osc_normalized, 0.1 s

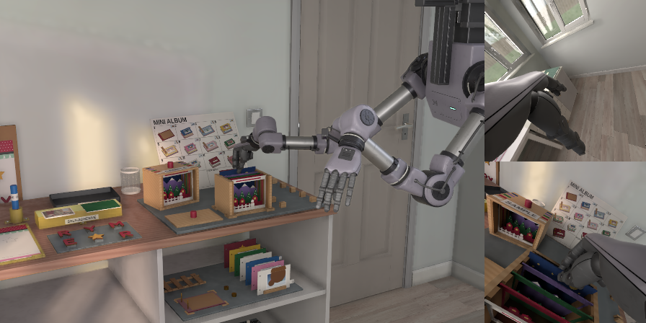R 692 -401 157, 18 -6 -98, 38 -92 13, 0, tips 15 40 125, 21 54 126, 5 53 125, -12 43 56, -28 40 51. L 574 421 291, 15 3 -99, -52 -85 -10, 96, tips 15 12 123, 26 -105 124, 5 -106 125, -16 -106 122, -40 -102 103. Base. Camera 983 1776 747, -14 -96 -25, -99 14 0

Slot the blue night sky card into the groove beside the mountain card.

[0.003, 0.000, 0.065, 0.000, 0.000, 0.000, 1.00, 0.000, 0.000, 0.000, 0.000, 0.000, 0.000, 0.000, 0.000, 0.000, 0.000, 0.000, 0.000, 0.000, 0.000, 0.000, 0.000, 0.000, 0.000, 0.000, 0.000, 0.000, -1.00, 0.000, 0.000, 0.000, 0.000, 0.000, 0.000, 0.000, 0.000, 0.000, 0.000, 0.000, 0.000, 0.000, 0.000, 0.000, 0.000, 0.000, 0.000]
